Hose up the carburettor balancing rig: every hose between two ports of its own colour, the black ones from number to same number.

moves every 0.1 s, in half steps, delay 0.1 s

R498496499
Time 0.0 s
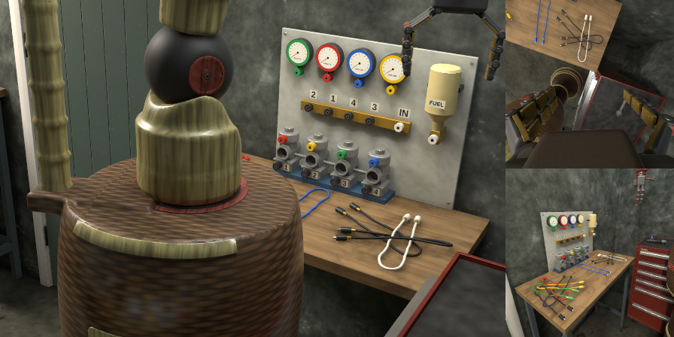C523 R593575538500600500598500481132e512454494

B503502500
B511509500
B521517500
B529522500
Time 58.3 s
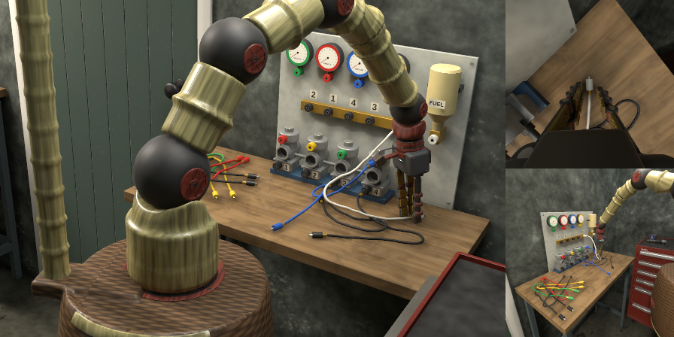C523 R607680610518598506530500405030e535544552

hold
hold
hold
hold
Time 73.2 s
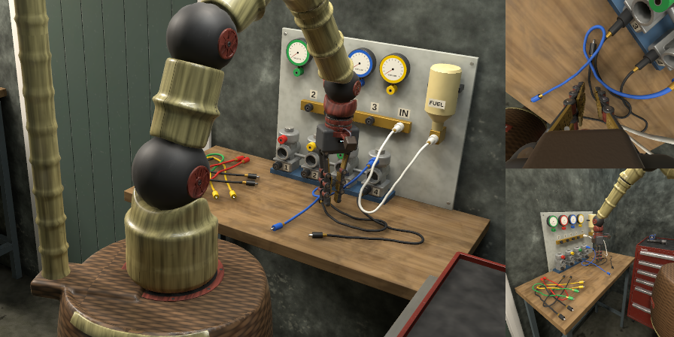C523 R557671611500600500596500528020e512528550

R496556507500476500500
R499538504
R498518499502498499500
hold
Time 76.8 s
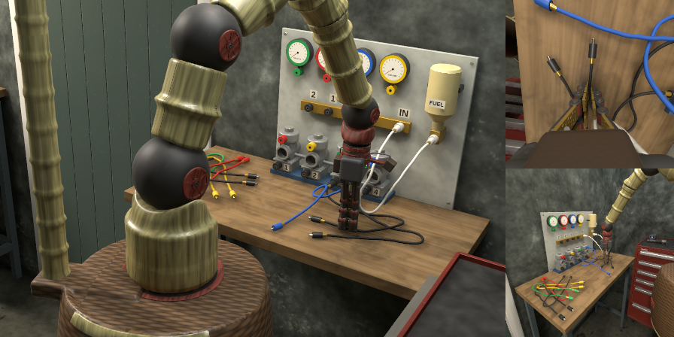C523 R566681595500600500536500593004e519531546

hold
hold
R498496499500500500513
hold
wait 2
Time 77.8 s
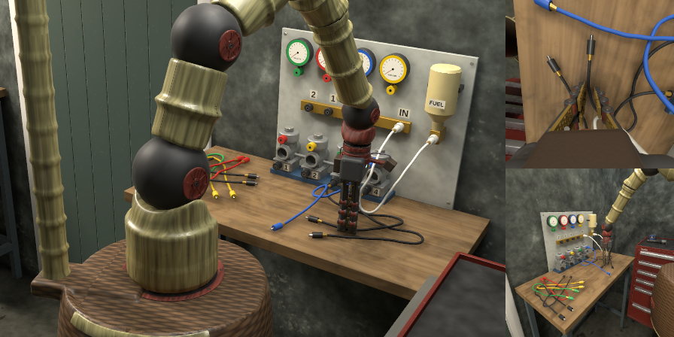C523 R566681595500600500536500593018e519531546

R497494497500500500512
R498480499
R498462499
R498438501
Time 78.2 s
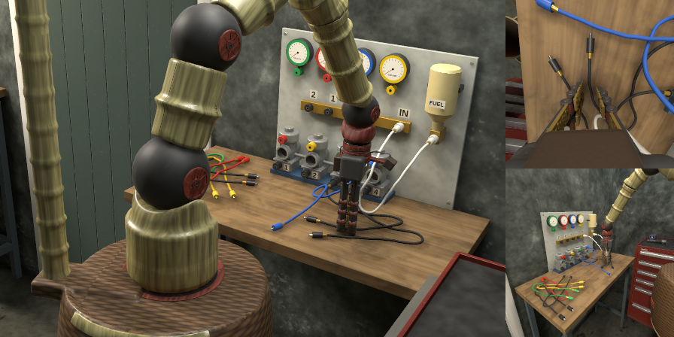C523 R566679595500600500536501593030e519530546

R497424497
R499414498
R499418498
R498432499
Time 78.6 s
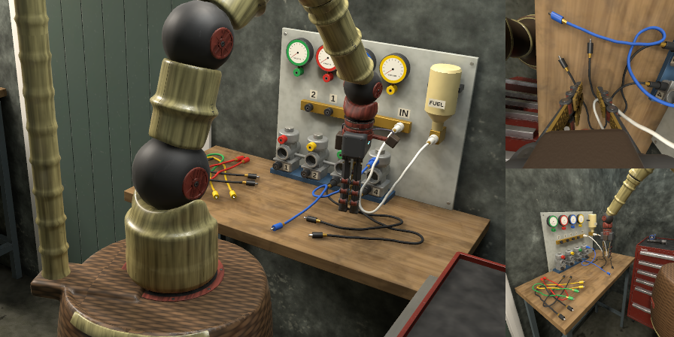C523 R566664595500600500536500593030e514523540

R498450499
R498470499
hold
hold
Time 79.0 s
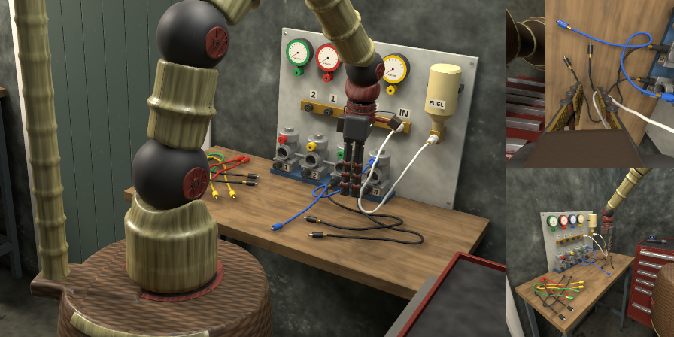C523 R566656595500600500536500593030e510519537

hold
hold
R490502503
R483510505
R468526512501504504500
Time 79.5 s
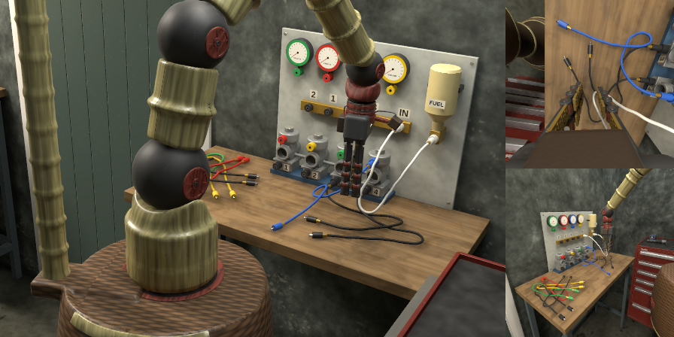C523 R565656595500600500536500593030e510519537

R455538518504506509500
R448548522508510516500
R447548520509510518500
R458538515508510514500
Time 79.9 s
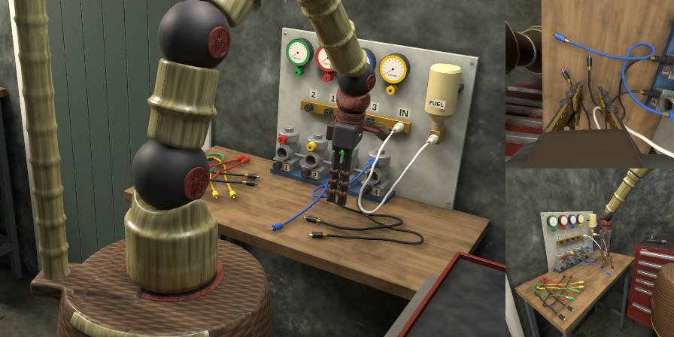C523 R558664599494600502539501592030e511522540

R470526510504506509500
R483512505
hold
hold
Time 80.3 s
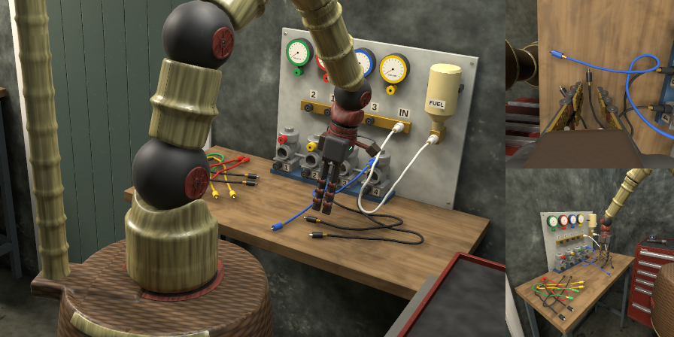C523 R552670601487599505543501590030e513525543

hold
hold
R490520501502502501500
R482544503
R482554503
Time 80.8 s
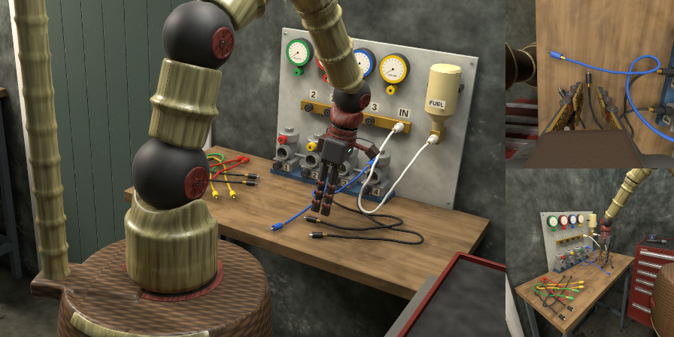C523 R551673602486599507544500590030e514526543

R488538503
R494518500
hold
hold
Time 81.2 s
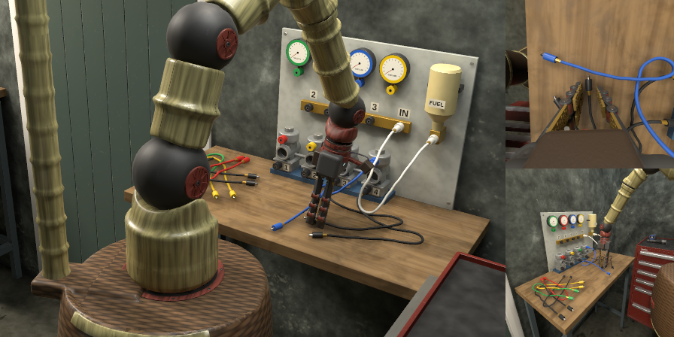C523 R549680602486599507544500590030e516530547

R498498499500500500470
hold
hold
hold
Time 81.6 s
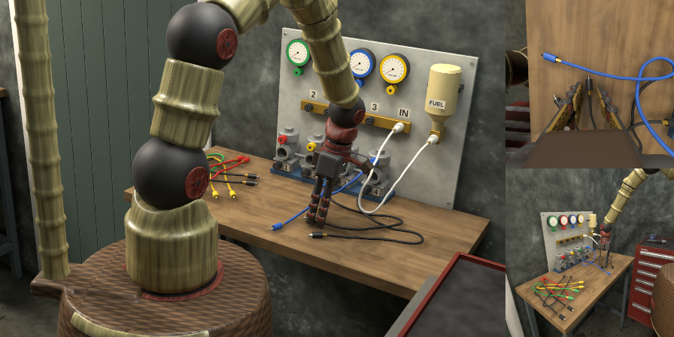C523 R549680602486599506544500590030e516530547

hold
hold
hold
hold
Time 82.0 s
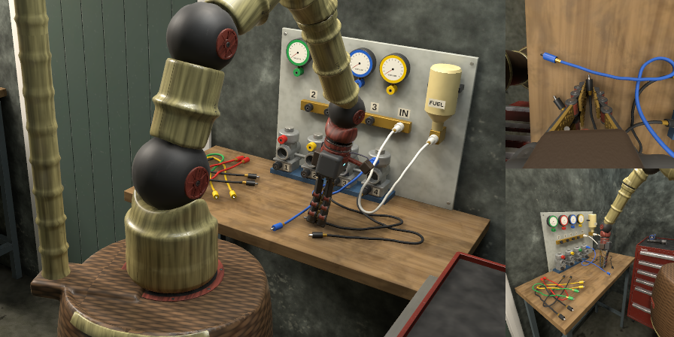C523 R549680602486599506544500590015e516530547

hold
hold
hold
hold
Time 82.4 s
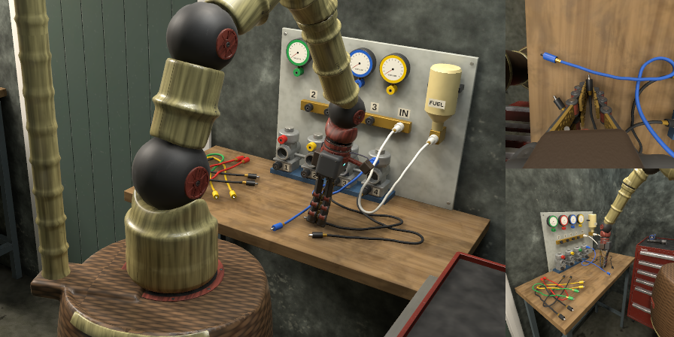C523 R549680602486599507544500590014e516530547

hold
hold
R499472496
R501444498500504500500
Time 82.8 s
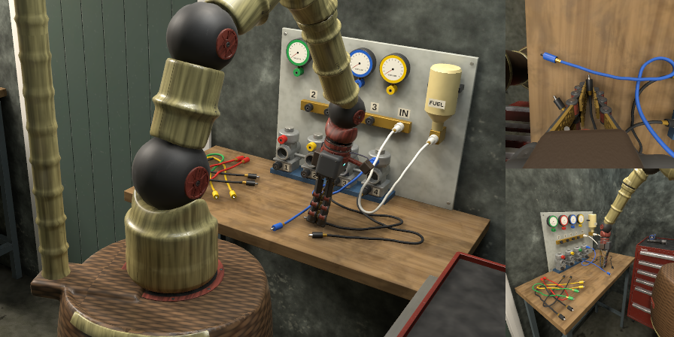C523 R549680602486599507544500590013e516530547

R506412498501526498500
R509398502500550500500
R516396512500568500500
R521406526498576501500
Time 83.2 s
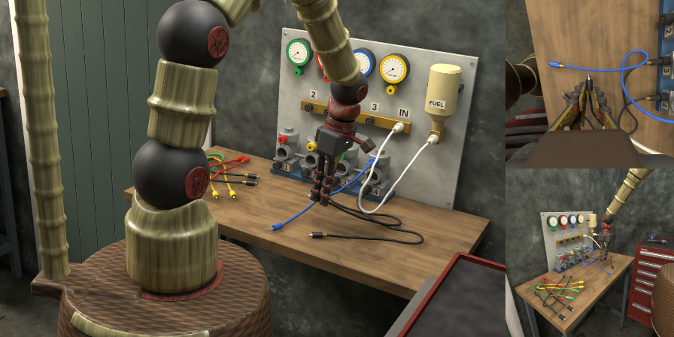C523 R550663602488599510563499578013e510522540

R529422540498582501500
R533434547500582500500
R534442553500582500500
R534444551500582500500
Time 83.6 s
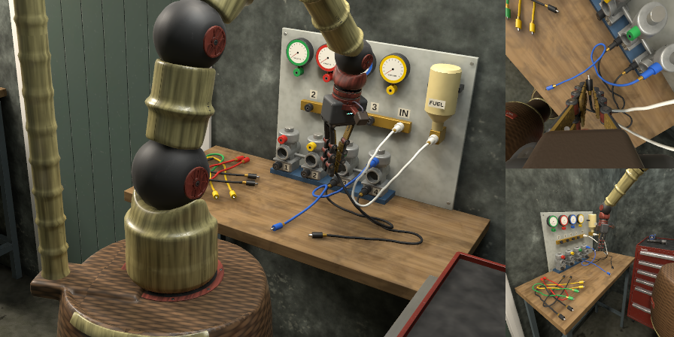C523 R557649611495599515595500532013e506517536

R537442556501584498500
R538442560501582498500
R542442568499580498500
R548448572500572500500
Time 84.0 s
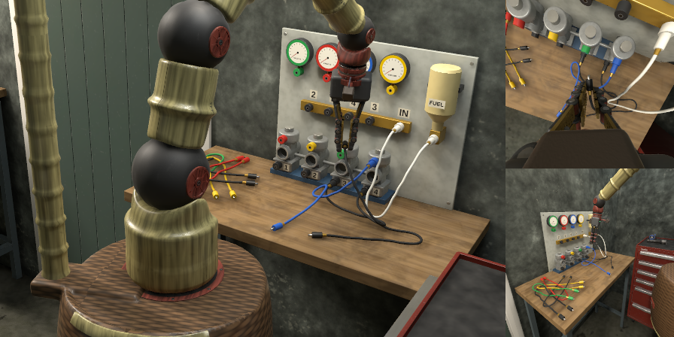C523 R564638622504599515597500476013e506516539

R545464569502550499500
R537484556502528499500
R527494541
R517494527
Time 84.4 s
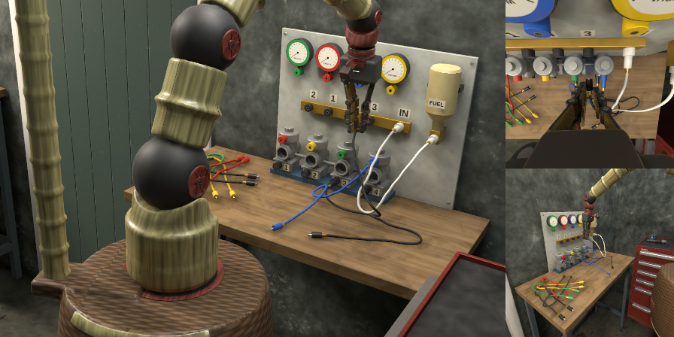C523 R573632635508599513586500448013e510521548

R508494516501500498500
R504494509
R502496506
hold
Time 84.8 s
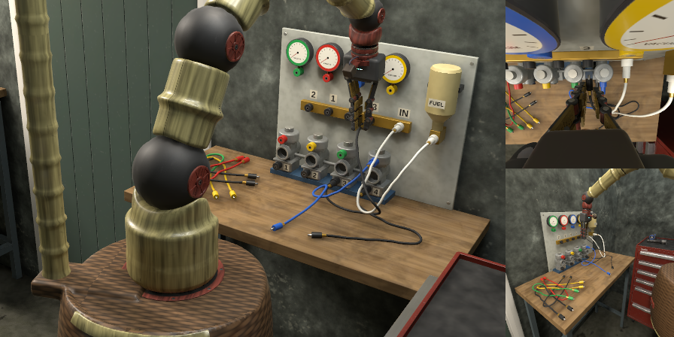C523 R576632639508599513585500447013e512524551

hold
hold
R498496499
hold
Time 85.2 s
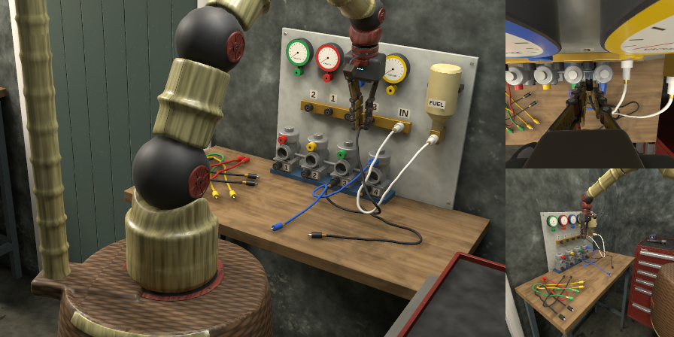C523 R576632640508599513585500447013e512524551

hold
R499498504500504500500
R501498512502508499500
R504498515
R506496515
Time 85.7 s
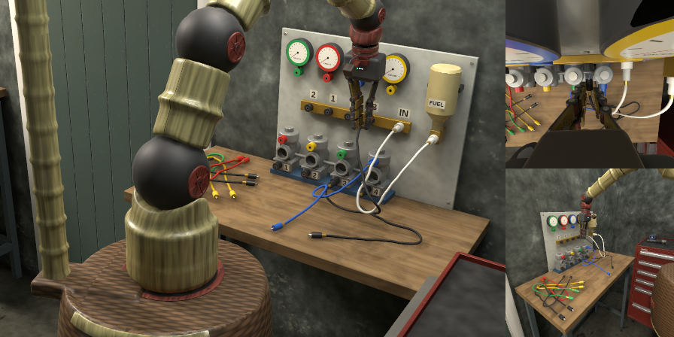C523 R577632641509599513584500445013e513525552

R508494516501500498500
R509492518503500497500
R512492524507500496500
R515492525509500496500
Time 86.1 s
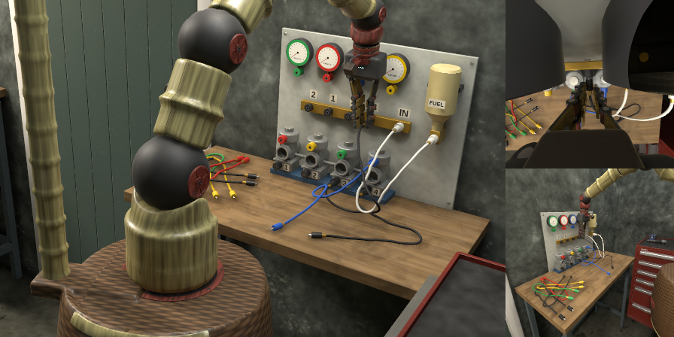C523 R578632643509599513583500444013e514527554

R518490528
R517490527
R515490525509500494500
hold
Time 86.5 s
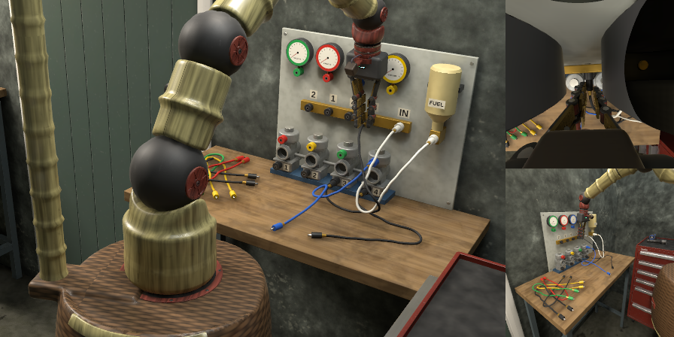C523 R578632645509599513583500444013e515529556

R515490525
hold
hold
R510492514505500497500
R503496503502502499500
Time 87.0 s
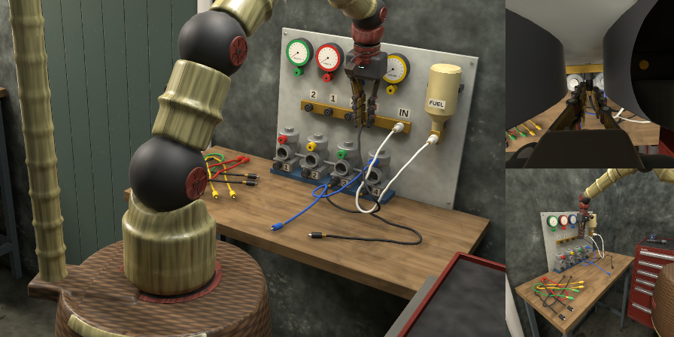C523 R578632645509599513583500445013e515529557

R498496499500502500500
R494498493500500500500
R494498493500500500500
hold
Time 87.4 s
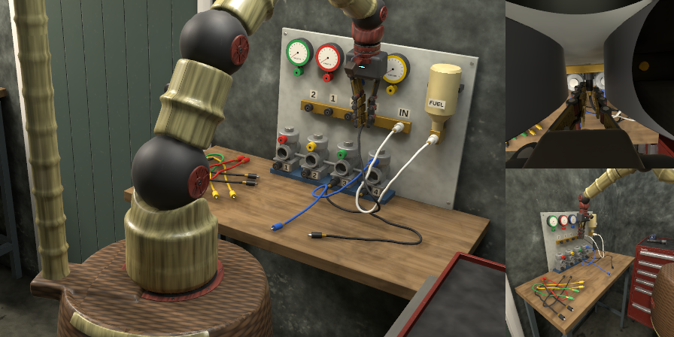C523 R578632645509599512583499444013e514528556

hold
R494498493501500502513
hold
hold
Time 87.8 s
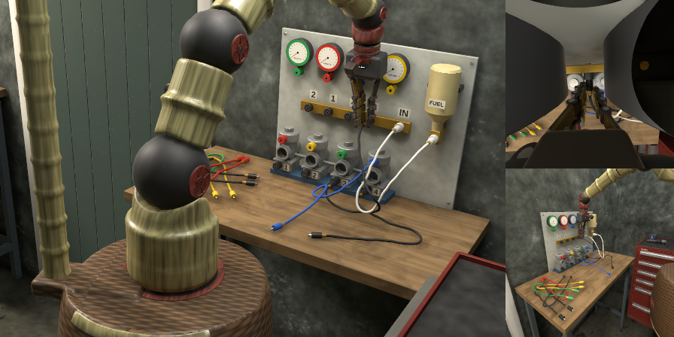C523 R578632645509599513583500444013e514527555

hold
hold
hold
hold
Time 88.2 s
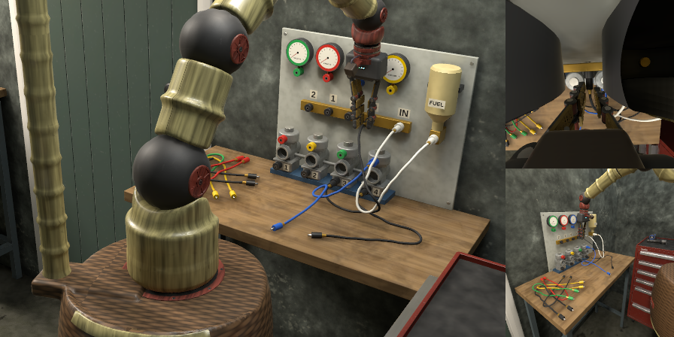C523 R578632644508599513583500444021e514527554

hold
R497494497
R487470489
R474448486500502500500
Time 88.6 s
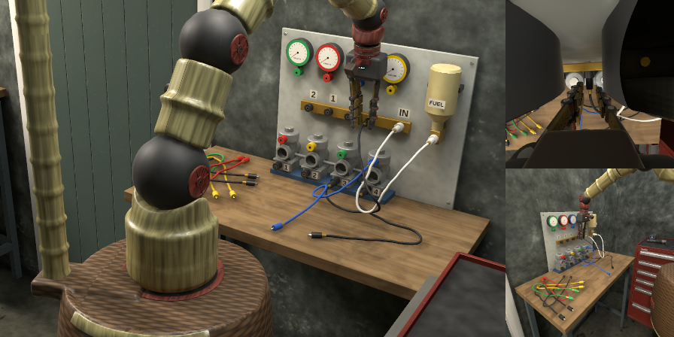C523 R578632644508599513583500444026e514527555

R451440500500506500500
R429452520498510501492
R407470549496518501500
R391484567496524501500
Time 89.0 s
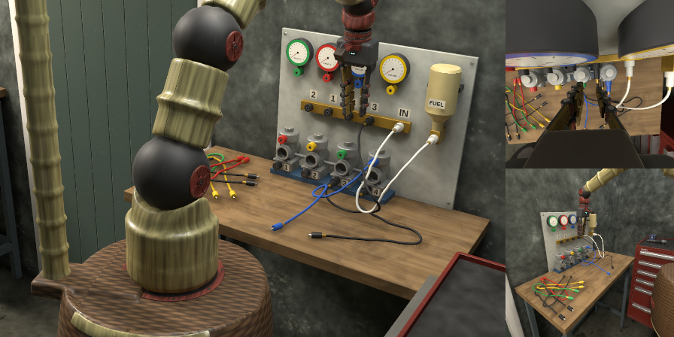C523 R572624643509599513582500442026e508522552

R379494575497530503500
R375496576497534505500
R373496574497538505500
R373502576497540505500
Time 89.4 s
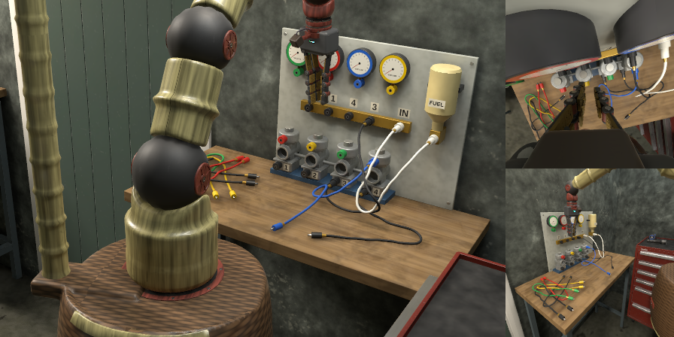C523 R547621659509599508568499427018e500524560

R377518575499542504500
R381536574500542506500
R388554570500542506500
R393568567500542506500
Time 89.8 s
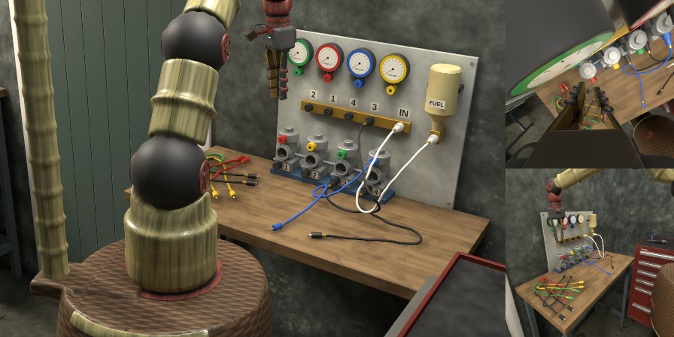C523 R522625675508600503544499410018e491532573

R400582561500542506500
R403586558500540506500
R405588558502538506500
R405588558503534505500
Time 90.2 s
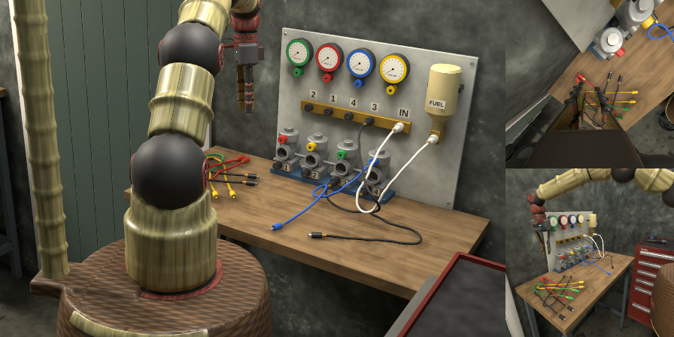C523 R501641688504600499517499401018e484547586

R413588554503530505500
R421584547503524505500
R446574532503516503500
R470562518503510503500
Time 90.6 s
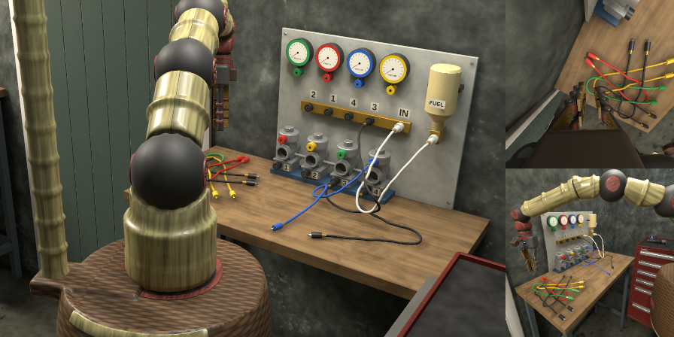C523 R484656699502600499497499400018e476565597

R495544505
R506530498
R509514496
R505508495
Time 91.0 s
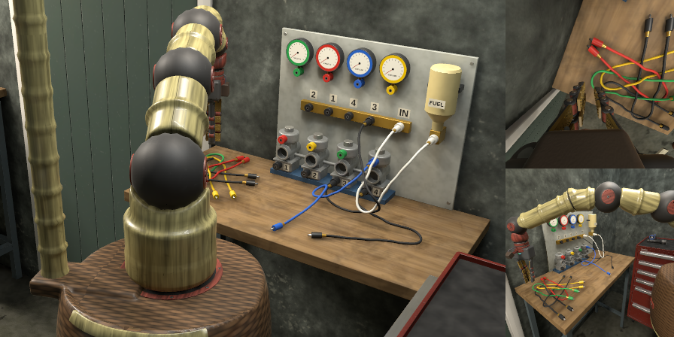C523 R479669703500600500491500400018e475572600

R503500497
hold
hold
hold
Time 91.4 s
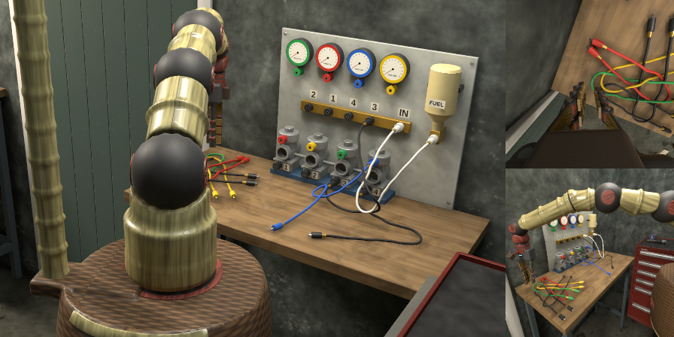C523 R479671703500600500491500400018e475573600

hold
hold
R503496495
R504496493
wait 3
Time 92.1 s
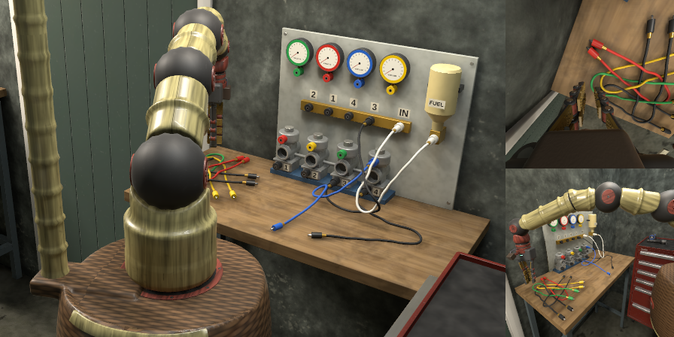C523 R480671702500600500491500400018e475572600

R506522492
R510546489
R509556487
R505540495
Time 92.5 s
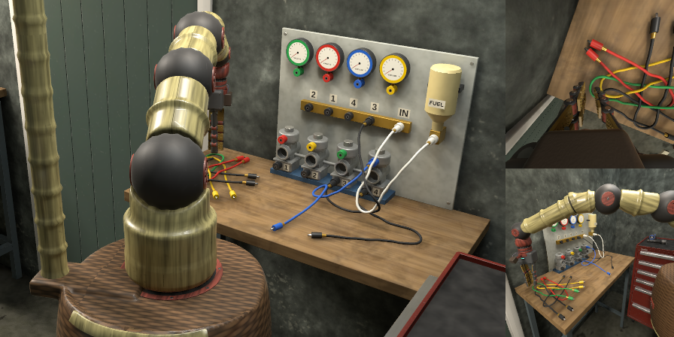C523 R481677702500600500491500400018e476574601

R503520495
hold
hold
R501496496500500500482
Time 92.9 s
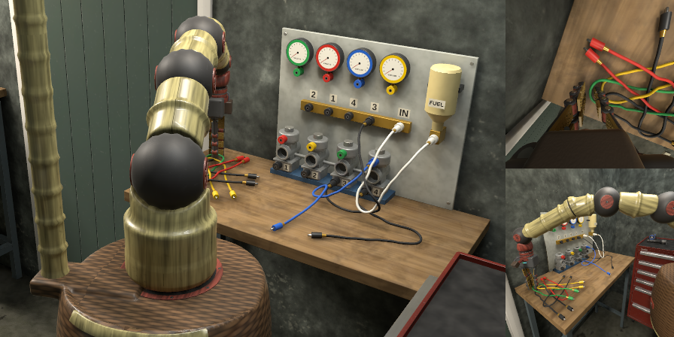C523 R481681701500600500491500400018e476576601

hold
hold
hold
hold
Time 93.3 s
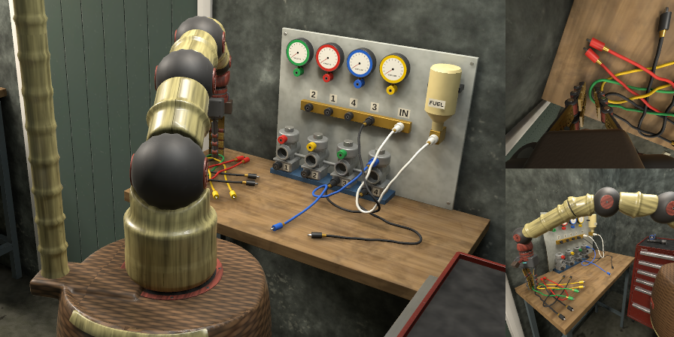C523 R481681701500600500491500400013e476576601

hold
hold
hold
hold
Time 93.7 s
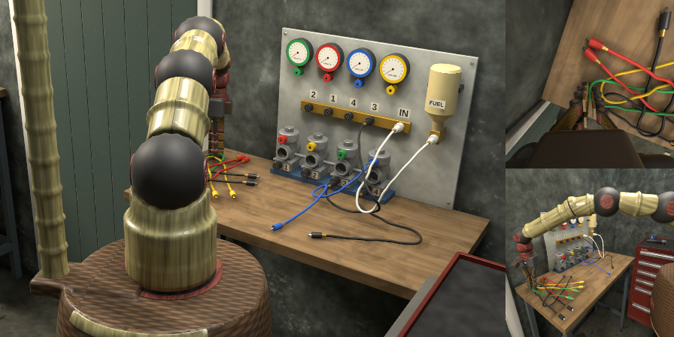C523 R481681701500600500491500400004e476576601

hold
hold
hold
hold
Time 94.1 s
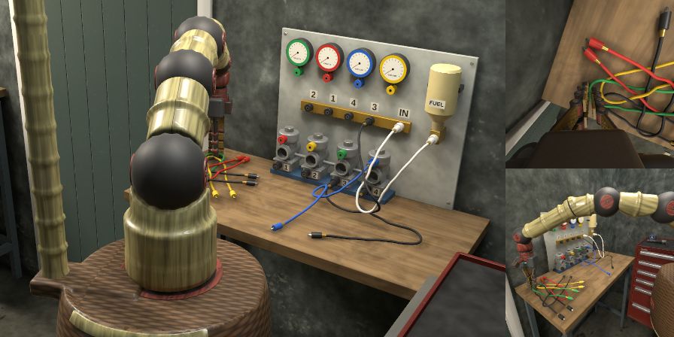C523 R481681701500600500491500400003e476576601

hold
hold
R501470496
R502442493
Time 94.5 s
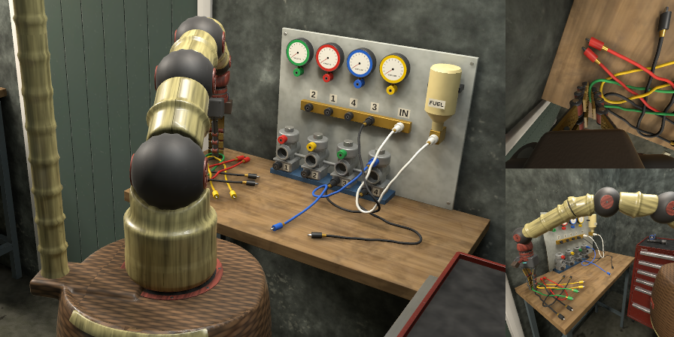C523 R481681701500600500491500400003e476576601

R500404494
R501386489
R501370487
R502368483
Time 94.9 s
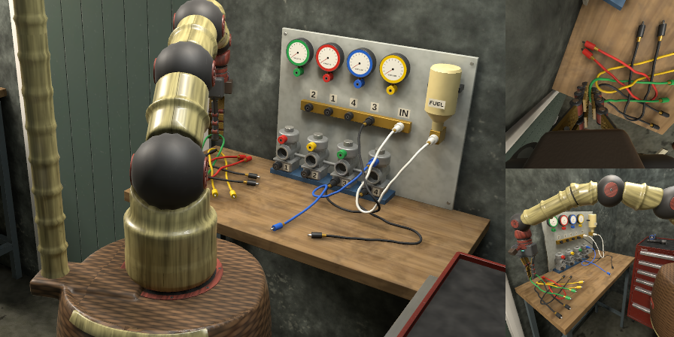C523 R481663700500600501491501400003e476567598

R503368479
R503368472
R503368462
R504370453
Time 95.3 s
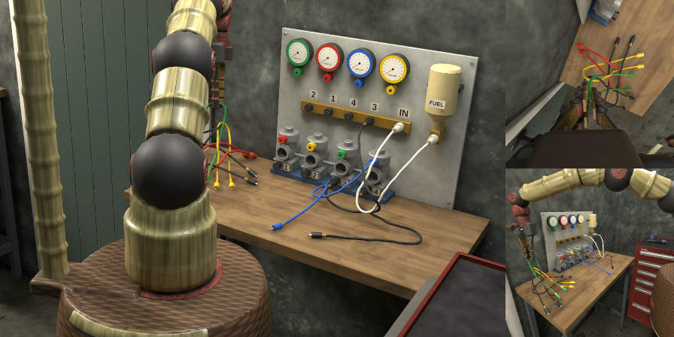C523 R481637696500600501491501400003e476553592

R505374447
R508378442
R506384443
R506392445
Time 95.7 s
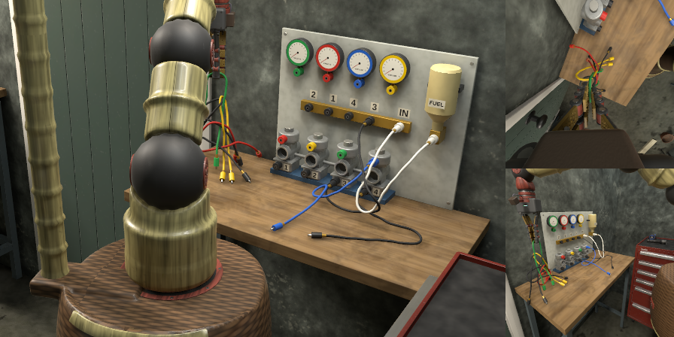C523 R481616688500600501491501400003e476538581

R505414455
R504438468
R503466481
hold
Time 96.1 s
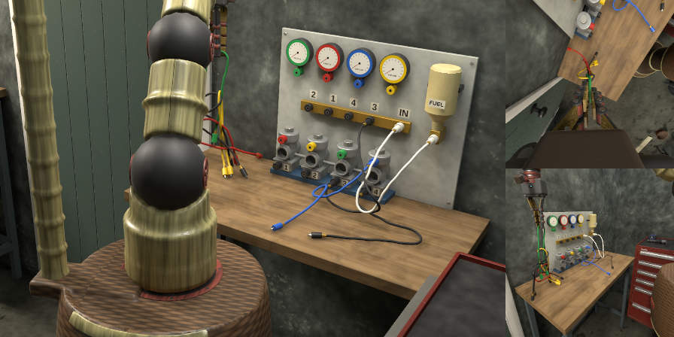C523 R482599679500600501491501400003e476528573

hold
hold
hold
hold
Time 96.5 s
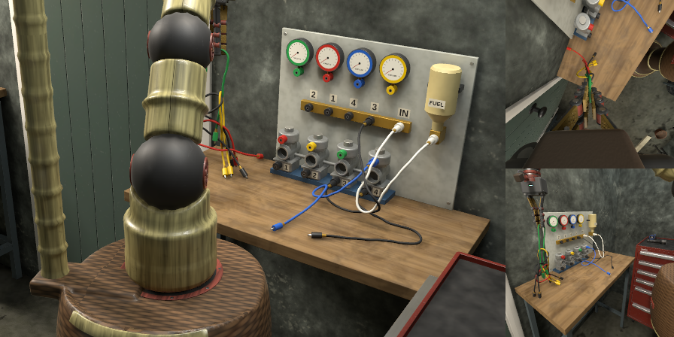C523 R482597678500600500491500400003e476528572

hold
hold
hold
hold
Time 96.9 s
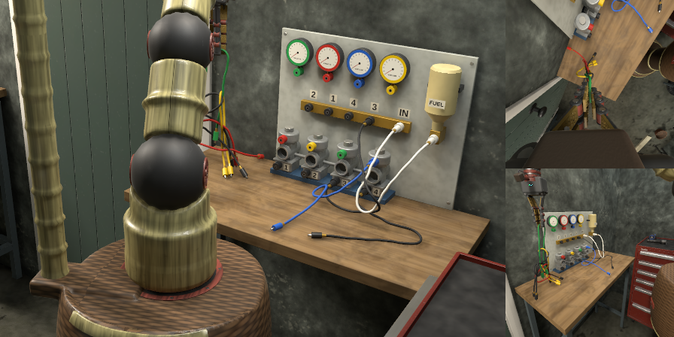C523 R482597678500600500491500400003e476528572

hold
hold
hold
hold
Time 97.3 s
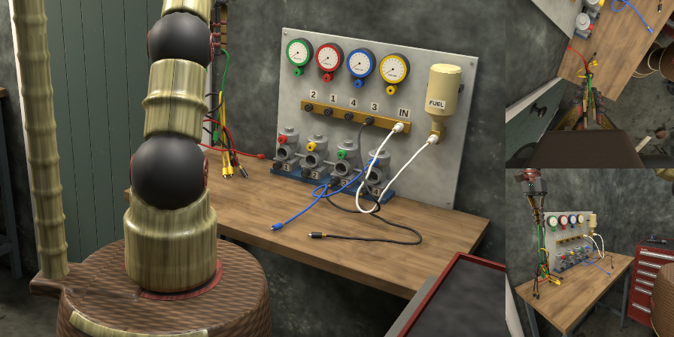C523 R482597678500600500491500400003e476528572

hold
hold
hold
hold
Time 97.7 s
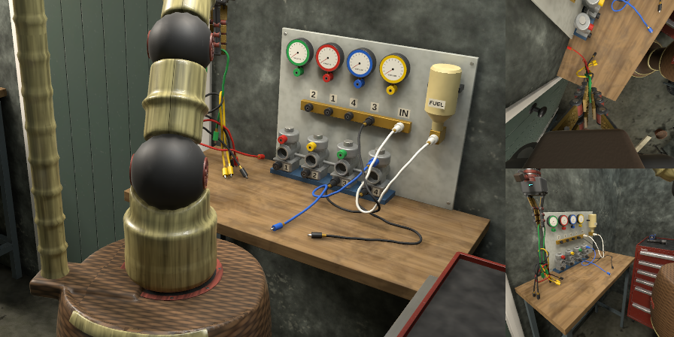C523 R482597678500600500491500400003e476528572

hold
hold
hold
hold
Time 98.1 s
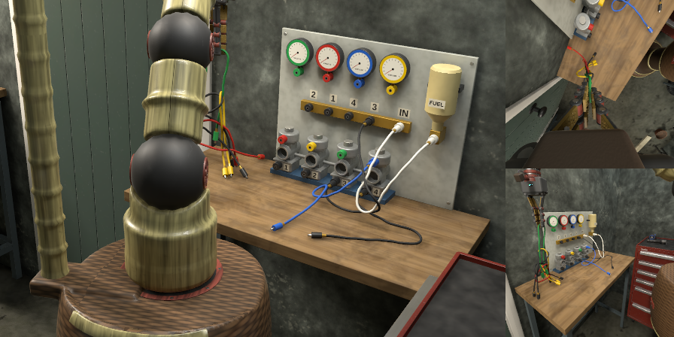C523 R482597678500600500491500400003e476528572

R500504475
R498512451
R496522422500496500500
R497526410500490500500
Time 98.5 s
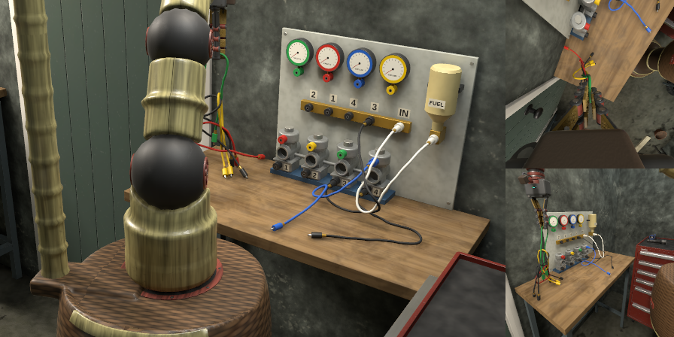C523 R482600673500600500492500400003e475524568

R498538405500486500500
R500546411500484500500
R503556417498484501500
R506560420498482501500
